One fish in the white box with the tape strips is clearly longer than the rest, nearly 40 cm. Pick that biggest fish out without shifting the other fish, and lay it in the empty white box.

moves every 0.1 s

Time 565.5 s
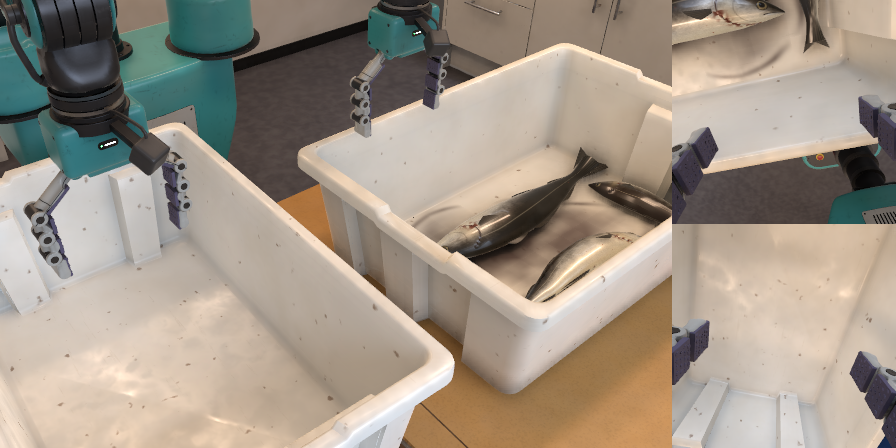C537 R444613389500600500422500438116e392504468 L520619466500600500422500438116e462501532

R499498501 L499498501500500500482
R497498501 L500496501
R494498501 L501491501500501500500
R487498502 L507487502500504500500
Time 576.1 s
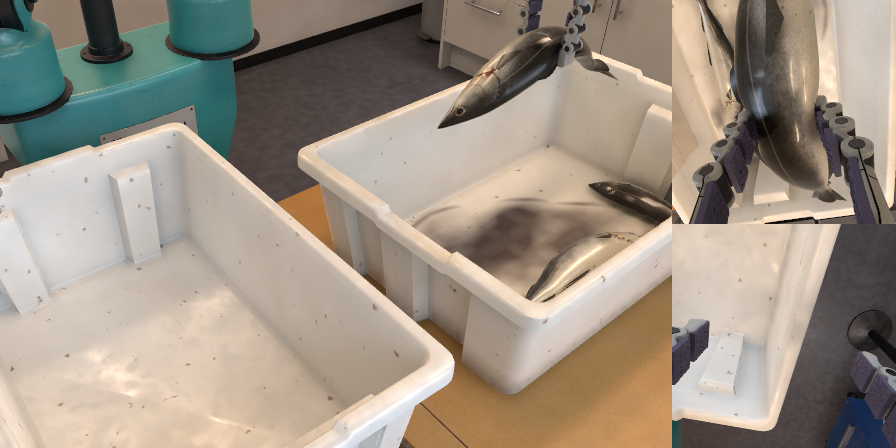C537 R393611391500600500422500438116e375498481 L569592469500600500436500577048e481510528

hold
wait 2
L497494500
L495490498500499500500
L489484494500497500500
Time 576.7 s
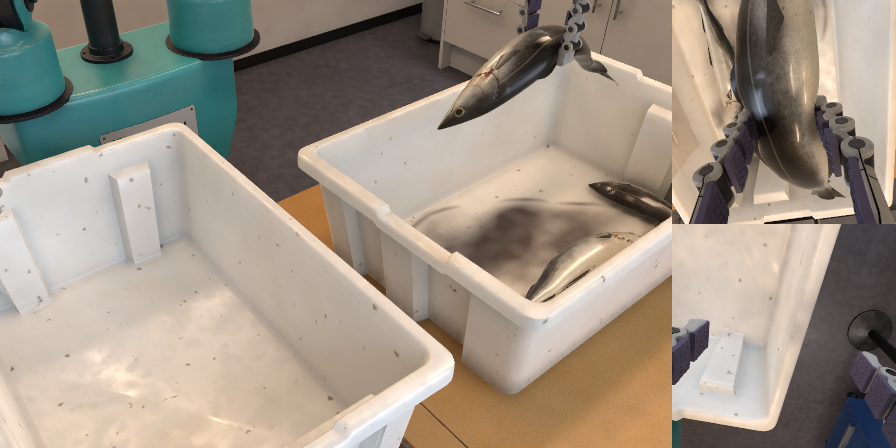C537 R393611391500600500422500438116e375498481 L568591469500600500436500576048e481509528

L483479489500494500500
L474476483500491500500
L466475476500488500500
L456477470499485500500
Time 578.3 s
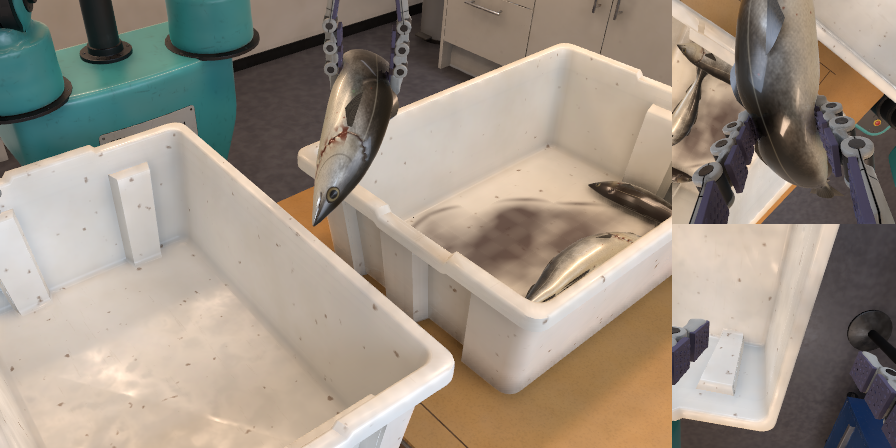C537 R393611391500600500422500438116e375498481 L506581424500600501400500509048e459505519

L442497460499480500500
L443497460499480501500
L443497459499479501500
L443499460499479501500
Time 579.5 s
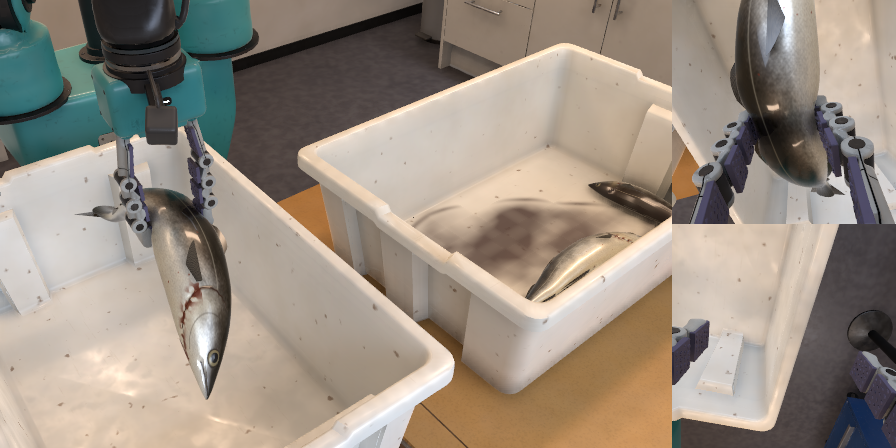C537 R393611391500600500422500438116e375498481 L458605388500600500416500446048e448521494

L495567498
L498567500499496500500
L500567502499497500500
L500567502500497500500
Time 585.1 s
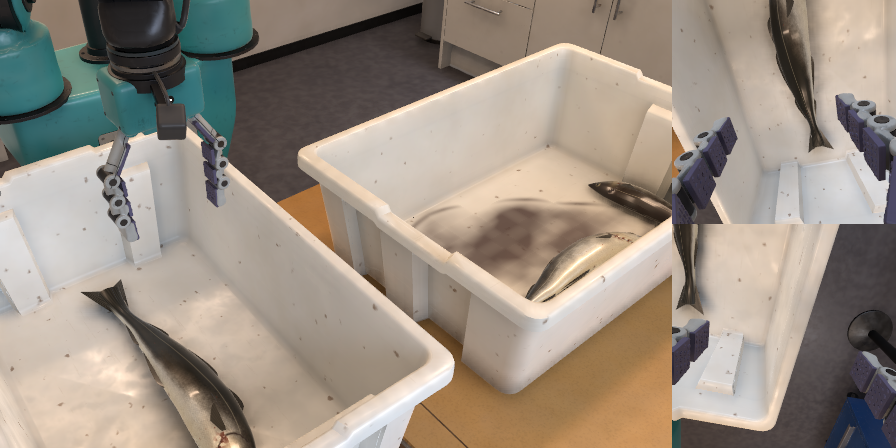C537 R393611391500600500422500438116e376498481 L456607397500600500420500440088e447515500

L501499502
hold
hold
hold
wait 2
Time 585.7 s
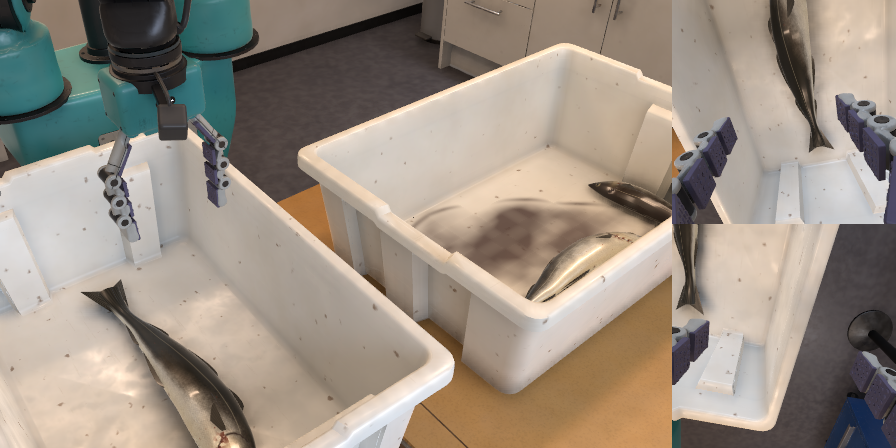C537 R393611391500600500422500438116e376498481 L456607397500600500420500440088e447515500

hold
hold
hold
hold
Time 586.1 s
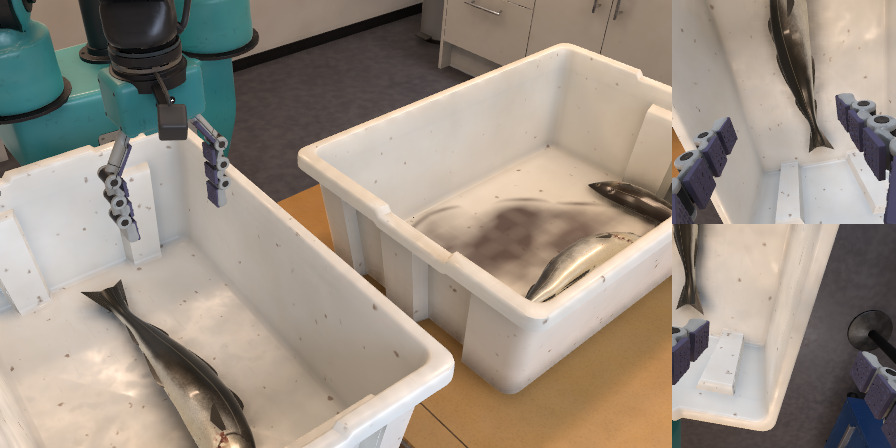C537 R393611391500600500422500438116e376498481 L456607397500600500420500440088e447515500

done
